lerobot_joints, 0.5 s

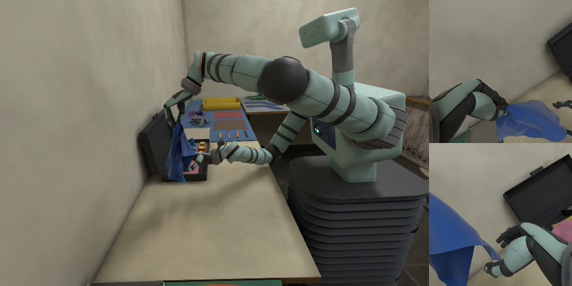R joints 39 3 -28 95 -14 -55 139, 630 26 151, 65 73 -21, 75 -67 0, 43, tips 13 12 105, 18 67 106, 3 67 105. L joints 122 46 -86 80 110 -99 106, 627 87 337, 0 0 -100, -97 -26 0, 0, tips 11 -37 104, 18 -42 106, 3 -42 107. Torso joints 186. Base. Camera 491 771 548, 2 -93 -38, -100 -1 -4
{"right_j1.pos": 39.4, "right_j2.pos": 3.4, "right_j3.pos": -27.9, "right_j4.pos": 95.3, "right_j5.pos": -14.2, "right_j6.pos": -55.5, "right_j7.pos": 139.1, "right_grip.pos": 53, "right_thumb_x.pos": 12.7, "right_thumb_y.pos": 11.8, "right_thumb_z.pos": 104.7, "right_index_x.pos": 18.0, "right_index_y.pos": 67.0, "right_index_z.pos": 105.9, "right_middle_x.pos": 3.1, "right_middle_y.pos": 66.7, "right_middle_z.pos": 105.4, "left_j1.pos": 122.1, "left_j2.pos": 46.4, "left_j3.pos": -85.9, "left_j4.pos": 80.0, "left_j5.pos": 109.7, "left_j6.pos": -99.2, "left_j7.pos": 106.0, "left_grip.pos": 0, "left_thumb_x.pos": 10.9, "left_thumb_y.pos": -37.1, "left_thumb_z.pos": 103.8, "left_index_x.pos": 18.4, "left_index_y.pos": -42.3, "left_index_z.pos": 105.5, "left_middle_x.pos": 2.5, "left_middle_y.pos": -41.8, "left_middle_z.pos": 107.2, "t1.pos": 186.2, "forward.pos": 0.0, "left.pos": 0.0, "turn_left.pos": 0.0}

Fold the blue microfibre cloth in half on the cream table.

{"right_j1.pos": 40.7, "right_j2.pos": 3.4, "right_j3.pos": -28.4, "right_j4.pos": 93.4, "right_j5.pos": -14.7, "right_j6.pos": -55.2, "right_j7.pos": 140.5, "right_grip.pos": 48, "right_thumb_x.pos": 12.7, "right_thumb_y.pos": 14.8, "right_thumb_z.pos": 104.7, "right_index_x.pos": 18.0, "right_index_y.pos": 64.0, "right_index_z.pos": 105.9, "right_middle_x.pos": 3.1, "right_middle_y.pos": 63.7, "right_middle_z.pos": 105.4, "left_j1.pos": 122.1, "left_j2.pos": 46.4, "left_j3.pos": -86.0, "left_j4.pos": 80.0, "left_j5.pos": 109.7, "left_j6.pos": -99.2, "left_j7.pos": 106.1, "left_grip.pos": 0, "left_thumb_x.pos": 19.2, "left_thumb_y.pos": -74.0, "left_thumb_z.pos": 78.0, "left_index_x.pos": 14.5, "left_index_y.pos": -14.3, "left_index_z.pos": 87.8, "left_middle_x.pos": 5.4, "left_middle_y.pos": -23.5, "left_middle_z.pos": 95.2, "t1.pos": 186.4, "forward.pos": 0.1, "left.pos": 0.0, "turn_left.pos": 0.0}
